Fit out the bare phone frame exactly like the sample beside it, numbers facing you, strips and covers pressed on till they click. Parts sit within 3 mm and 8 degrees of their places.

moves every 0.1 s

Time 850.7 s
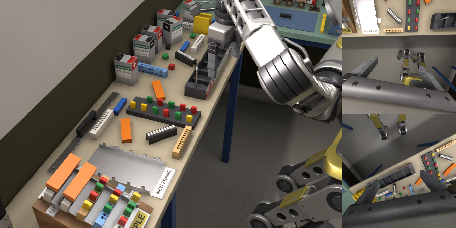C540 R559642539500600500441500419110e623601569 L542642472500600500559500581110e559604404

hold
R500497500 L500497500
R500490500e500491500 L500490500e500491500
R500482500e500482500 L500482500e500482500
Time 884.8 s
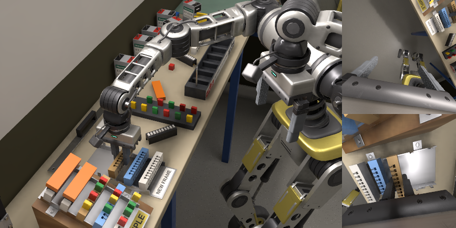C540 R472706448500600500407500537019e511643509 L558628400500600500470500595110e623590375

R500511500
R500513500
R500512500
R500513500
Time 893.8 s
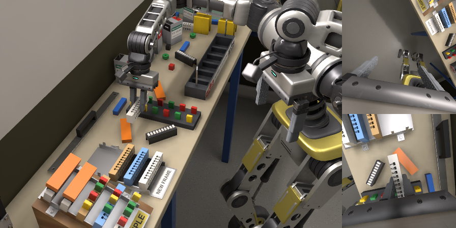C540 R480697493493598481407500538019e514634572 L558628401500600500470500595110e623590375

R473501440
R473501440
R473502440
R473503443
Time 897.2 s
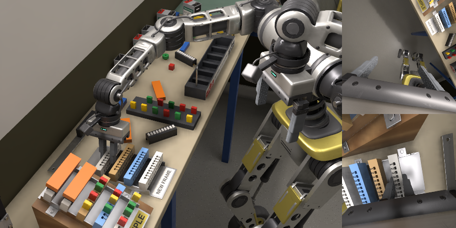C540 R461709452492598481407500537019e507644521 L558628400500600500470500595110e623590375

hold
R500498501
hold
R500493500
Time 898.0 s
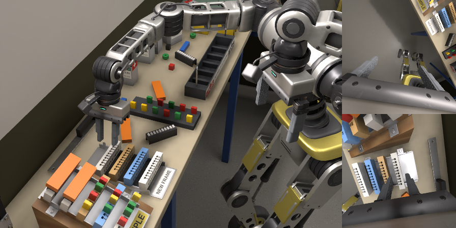C540 R462693455491598481408499539034e506635527 L558628400500600500470500595110e623590375

R512457543501509501500
R515468553501511501500
R516475558501513501500
R517481561501513501500
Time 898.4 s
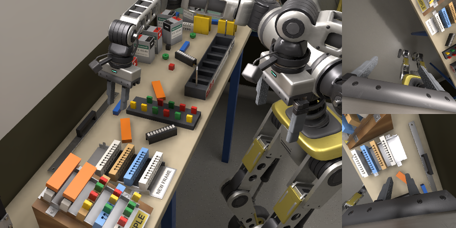C540 R469677480485598484417496555034e507625550 L558628400500600500470500595110e623590375

R518486562501513501500
R518490563501513500500
R518492564502513500500
R518494564502513501500
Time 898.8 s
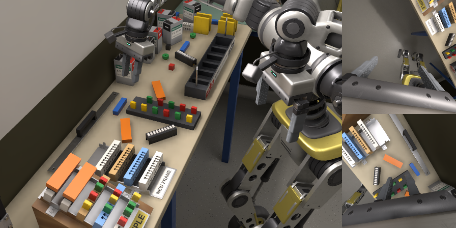C540 R476672503482598488427494568034e517624575 L558628401500600500470500595110e623590375

R518495564502514501500
R518497564502514501500
R518498564502513500500
R518499565502513500500
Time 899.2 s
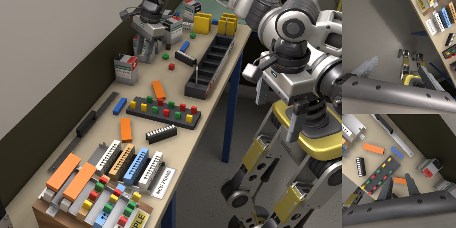C540 R485670534478597495444491582034e533628595 L558628400500600500470500595110e623590375

R518499565502514501500
R518500565502514501500
R518501565503514500500
R518501565503513500500e547523516
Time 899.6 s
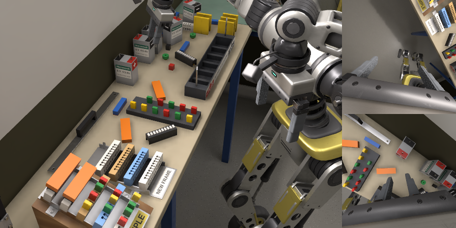C540 R494670561476597503462488592034e554636607 L558628401500600500470500595110e623590375

R519501565502513500500e545525512
R519501565502514500500e543524508
R519502564503514500500
R519504564503513500500e541508503
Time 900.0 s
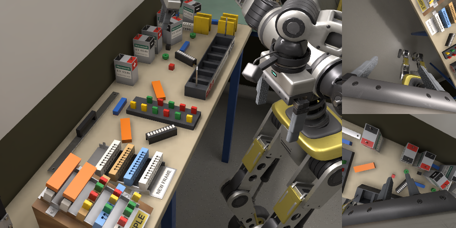C540 R502671589476597510481486597034e573646611 L558628401500600500470500595110e623590375

R519504565503513500500e541498502
R519504565503514500500e536492500
R518505564502514500500e529495498
R518508564502513500500
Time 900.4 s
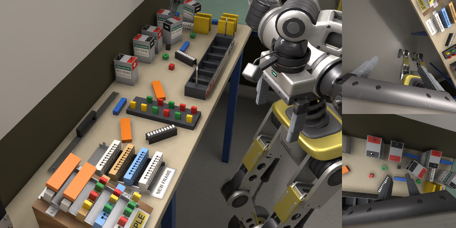C540 R511673616479596517501483599034e588645611 L558628400500600500470500595110e623589375

R519511563503513500500
R519514562503513500500
R518516561502513500500e508501499
R517522560502513500500e504505499
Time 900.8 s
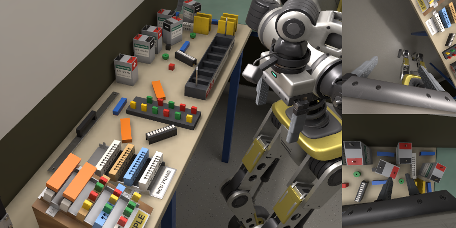C540 R519679643484596523520480596034e595645610 L558628400500600500470500595110e623590375

R514528557503512500500e498505500
R508534549502510500500e492503501
R500540537502507499500e485505502
R495539523
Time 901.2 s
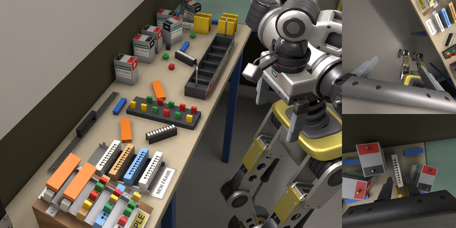C540 R523694662488595527532478592034e592647610 L558628401500600500470500595110e623590375

R494533510501501500500
R496522502
R497509500
hold
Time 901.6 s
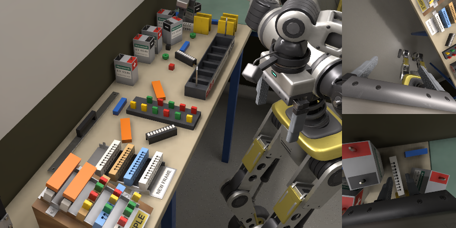C540 R521702664488595528533477592034e589648610 L558628400500600500470500595110e623590375

hold
R500500499
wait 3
R500512501500501500504
R499522501
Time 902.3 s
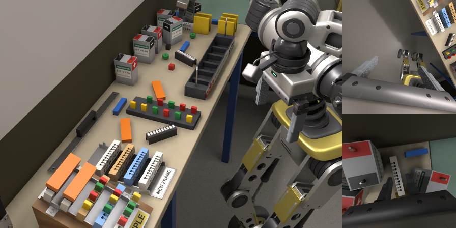C540 R521704664488595528533477592038e589648610 L558628400500600500470500595110e623590375

R499522501
R500516500
R500508500
hold
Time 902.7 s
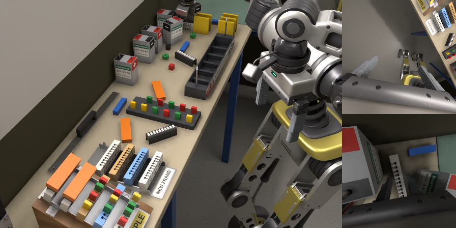C540 R521711664488595528533477592038e588649610 L558628401500600500470500595110e623590375

hold
hold
R500500500500500500462
hold
hold
